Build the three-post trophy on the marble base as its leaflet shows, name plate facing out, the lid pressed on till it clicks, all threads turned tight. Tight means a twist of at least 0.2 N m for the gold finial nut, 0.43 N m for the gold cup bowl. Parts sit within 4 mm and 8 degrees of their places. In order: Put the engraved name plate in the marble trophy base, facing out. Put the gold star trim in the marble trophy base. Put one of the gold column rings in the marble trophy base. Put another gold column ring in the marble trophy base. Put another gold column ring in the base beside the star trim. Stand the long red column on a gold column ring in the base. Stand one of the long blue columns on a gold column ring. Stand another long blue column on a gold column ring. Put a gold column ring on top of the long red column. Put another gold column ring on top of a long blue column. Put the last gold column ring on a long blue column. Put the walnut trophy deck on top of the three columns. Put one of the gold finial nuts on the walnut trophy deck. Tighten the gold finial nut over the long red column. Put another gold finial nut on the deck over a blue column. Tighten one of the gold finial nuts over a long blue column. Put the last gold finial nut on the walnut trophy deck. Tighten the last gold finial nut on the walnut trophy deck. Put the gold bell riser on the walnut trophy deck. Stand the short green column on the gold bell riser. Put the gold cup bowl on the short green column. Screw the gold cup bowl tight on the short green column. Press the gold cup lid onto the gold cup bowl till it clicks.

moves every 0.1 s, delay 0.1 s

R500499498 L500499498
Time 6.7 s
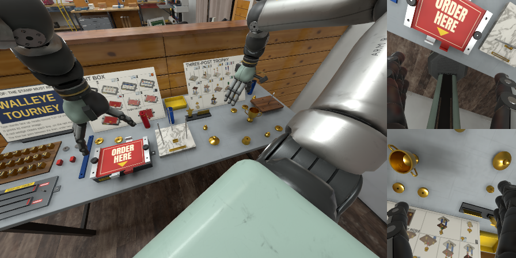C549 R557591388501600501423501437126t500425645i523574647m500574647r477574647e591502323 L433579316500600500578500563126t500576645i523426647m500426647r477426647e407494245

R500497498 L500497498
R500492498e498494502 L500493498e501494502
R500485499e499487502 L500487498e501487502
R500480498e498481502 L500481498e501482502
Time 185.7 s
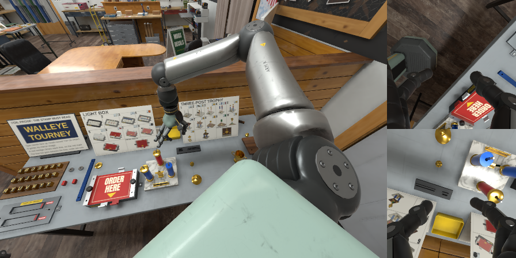C549 R482626355506599491415500448055t500463645i523602629m500536647r477601631e543528356 L360640236500600500434500575055t500537645i523405636m500464647r477405636e370544167

R552501542505500502500e548506495
R549503541505500503500
R545504539504500502500
R536504531503500501500
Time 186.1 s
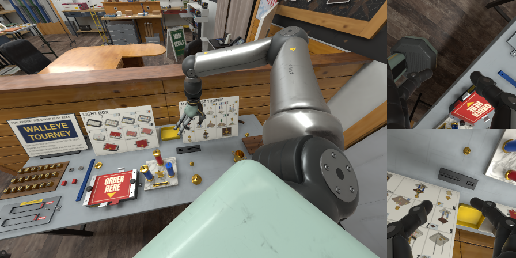C549 R504627373501600497415500448055t500463645i523602629m500536647r477601631e565531353 L360639236500600500434500575055t500537645i523405636m500464647r477405636e370544167

R526504521502500501500
R513502510
hold
R500499499
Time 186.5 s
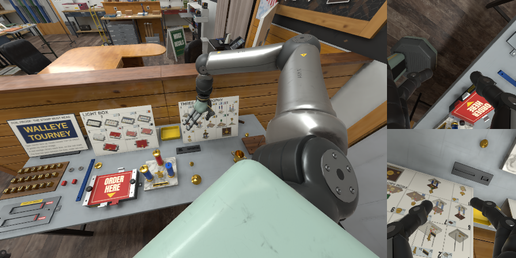C549 R513629381500600499415499448055t500462645i523602629m500536647r477601631e574534351 L360639236500600500434500575055t500537645i523405636m500464647r477405636e370544167

hold
hold
R501499499501500500500
B501501497
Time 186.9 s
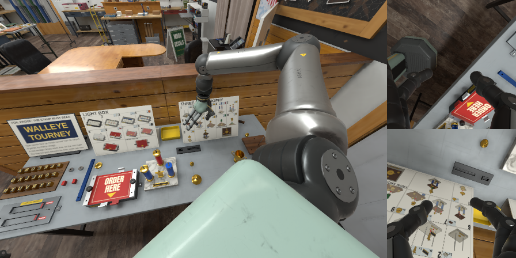C549 R513629381500600500415500448055t500462645i523602629m500536647r477601631e574534351 L360639236500600500434500575055t500537645i523405636m500464647r477405636e370544167

B503504487
B507508473
B511511459
B514514448
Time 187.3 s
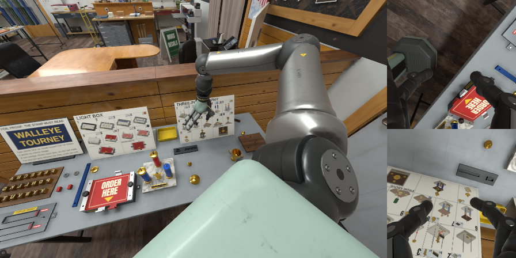C549 R512629381500600500415500448055t500463645i523602629m500536647r477601631e573534352 L360639236500600501434500575055t500537645i523405636m500464647r477405636e369544168

B516516439
B518518432
B519518430
B519519429
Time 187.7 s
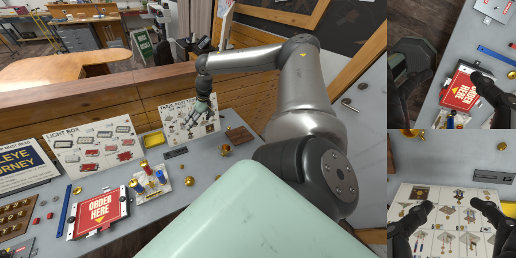C549 R513629381501600500415500448055t500462645i523602629m500536647r477601631e572534353 L360640236500600500434500575055t500537645i523405636m500464647r477405636e373544164

B519518430
B517517436
B514514446
B511512456
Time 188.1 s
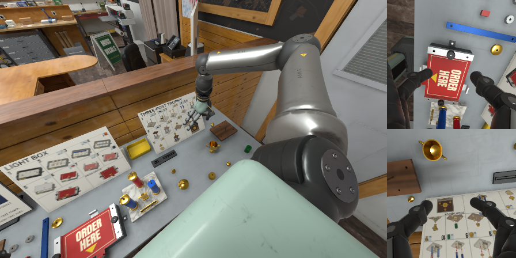C549 R513629381500600500415500448055t500462645i523602629m500536647r477601631e573534352 L360640236500600500434500575055t500537645i523405636m500464647r477405636e373544164

B508508469
B504504484
hold
hold
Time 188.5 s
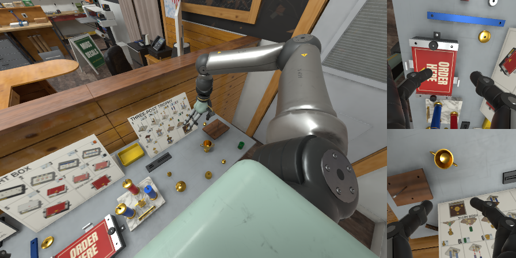C549 R513629381500600500415500448055t500462645i523602629m500536647r477601631e575534351 L360640236500600500434500575055t500537645i523405636m500464647r477405636e370544167

hold
hold
hold
L491507504t500502500m500498500
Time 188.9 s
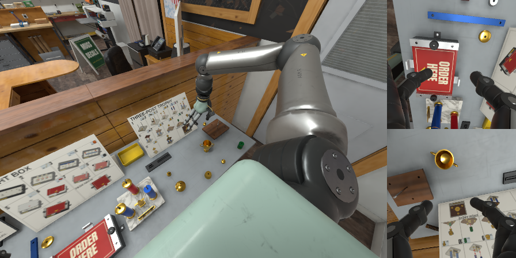C549 R513629381500600500415500448055t500462645i523602629m500536647r477601631e574534351 L360639236500600500434500575055t500537645i523405636m500464647r477405636e370544167

L481516510t500505500m500495500
L471526517500503500500t500506500m500495500
L464533522500507500500m500496500
L464540523500511501500e490514544
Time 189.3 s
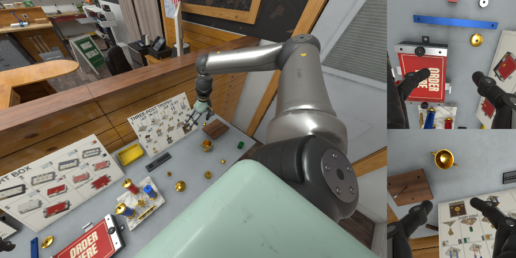C549 R513629381500600500415500448055t500462645i523602629m500536647r477601631e574534351 L350648242501600500436500577063t500541645i523405636m500460647r477405636e367544175

L466545523500515501500e492524545
L474548518501517501500e496529540
L481549514501516501500
L490540507501511501500
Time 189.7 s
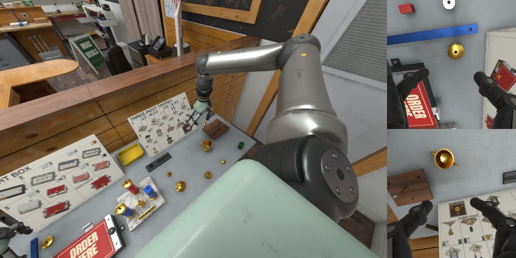C549 R513630381500600500415500448055t500462645i523602629m500536647r477601631e575535350 L337669251501600500455501589066t500543645i523405636m500459647r477405636e365554194

L497530502501507501500
L500514500
L501504499500501501500
hold
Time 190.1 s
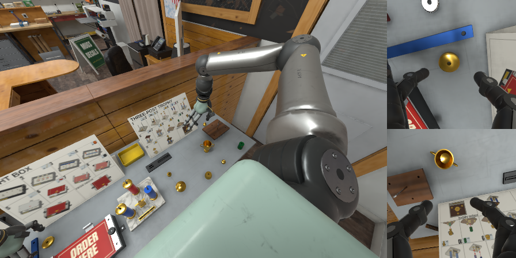C549 R513630381500600500415500448055t500462645i523602629m500536647r477601631e575534351 L335681253500600500463500593066t500543645i523405636m500459647r477405636e365561202

hold
hold
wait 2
L501498500
hold
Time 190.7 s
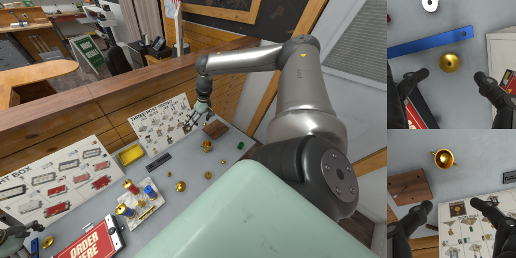C549 R513630381500600500415500448055t500463645i523602629m500536647r477601631e575534351 L335681253500600500463500593066t500543645i523405636m500459647r477405636e365562202

hold
hold
L503511497t500496500i500492493m500503500r500492493
L505522495t500493500m500507500
L504526496t500490500m500510500
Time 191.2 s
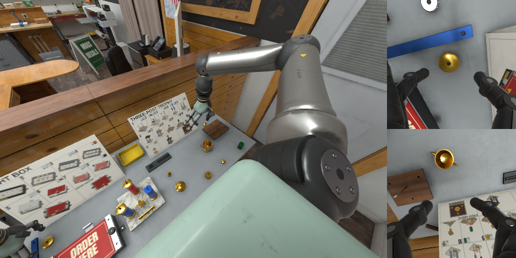C549 R513630381500600500415500448055t500462645i523602629m500536647r477601631e575534351 L335682253500600500463500593066t500543645i523405635m500459647r477405635e365562203

L501523498t500488500m500512500
L501514499t500488500m500512500
Lt500488500m500512500
Lt500498500m500504499
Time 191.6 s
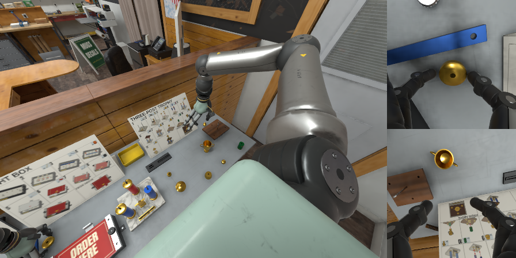C549 R513630381500600500415500448055t500462645i523602629m500536647r477601631e575534351 L336692252500600500463500593043t500532645i523401632m500471647r477401632e366568205

Lt500495498i500498499m500510497r500499499
Lt500491497i500502502m500515495r500502502
Lt500490497i500505504m500516495r500505504
Lt500489497i500506505m500516495r500506505
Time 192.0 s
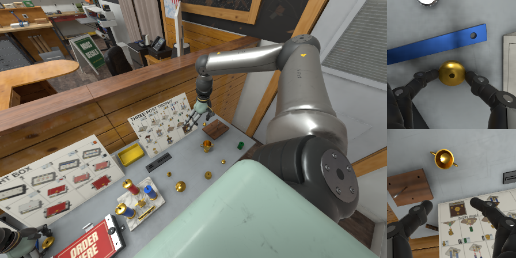C549 R513630381500600500415500448055t500462645i523602629m500536647r477601631e575534351 L336692252500600500463500593036t500529645i523401632m500475646r477402634e366568205

Li500507505r500506504
Li500506504r500505503
Lr500503502
Li500505503
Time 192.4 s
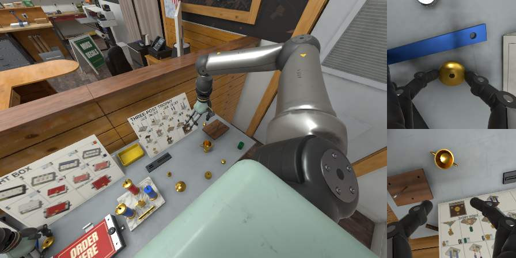C549 R513630381500600500415500448055t500462645i523602629m500536647r477601631e575534351 L336692252500600500463500593036t500528644i523410639m500475646r477413641e366568205

Li500506504
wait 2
L500486500i500502501m500516496r500498499
L501472500
L503462500
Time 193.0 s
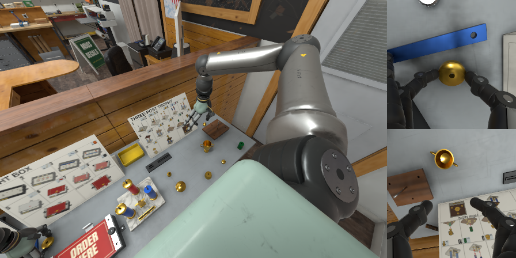C549 R513630381500600500415500448055t500463645i523602629m500536647r477601631e575534351 L336690252500600500463500593036t500528644i523414642m500475646r477413642e366567204

L507457501i500502501
L513450505500500499500
L520446510e499472491
L530448515i500502501e500474496
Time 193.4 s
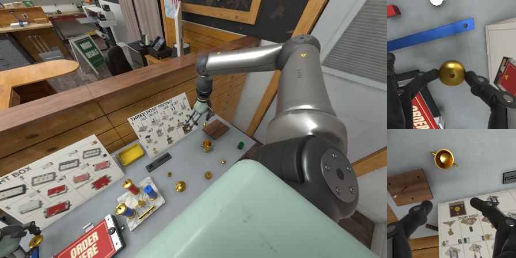C549 R513630381500600500415500448055t500462645i523602629m500536647r477601631e575535351 L340668254500600500463500593036t500528644i523416643m500475646r477412641e365553196

L539451520e500478499
L545459522e501483509
L550466525500497499500i500502501
L554473527500489499500
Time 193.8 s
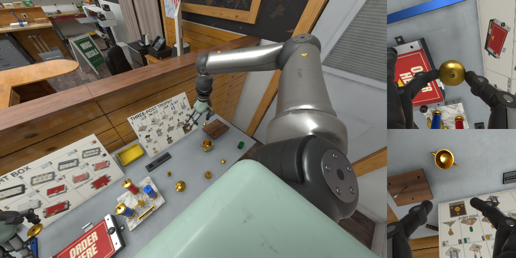C549 R513629381500600500415500448055t500462645i523602629m500536647r477601631e575534351 L354649262500600500463499593036t500528644i523417643m500475646r477412640e365545195

L556479528499480500500
L557485528499474500500e503487537
L557488527500470499500e507485542
L559490528500467499500e510484546
